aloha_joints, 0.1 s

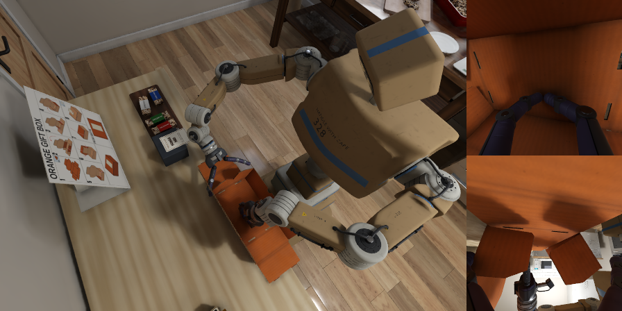R joints 76 32 -85 67 -58 42 -61, 432 -106 904, -18 82 -54, -98 -21 1, 126, tips 0 -101 126, 0 101 129. L joints 94 6 -101 76 -63 5 72, 457 29 878, 11 -28 -95, 1 96 -28, 1, tips 0 7 144, 0 -10 147. Torso joints 479. Base. Camera 649 170 1781, -28 -38 -88, -86 51 6
[1.647, 0.111, -1.760, 1.320, -1.100, 0.083, 1.249, 0.01, 0.000, 0.007, 0.144, 0.000, -0.010, 0.147, 1.334, 0.567, -1.476, 1.172, -1.020, 0.740, -1.063, 1.00, 0.000, -0.101, 0.126, 0.000, 0.101, 0.129, 0.479, 0.000, 0.000, 0.000]

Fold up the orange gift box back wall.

[1.621, 0.109, -1.776, 1.311, -1.083, 0.067, 1.240, 0.23, 0.000, 0.036, 0.152, 0.000, -0.010, 0.147, 1.222, 0.639, -1.336, 1.364, -0.944, 0.557, -0.917, 1.00, 0.000, -0.102, 0.126, 0.000, 0.102, 0.128, 0.478, 0.000, 0.000, 0.000]
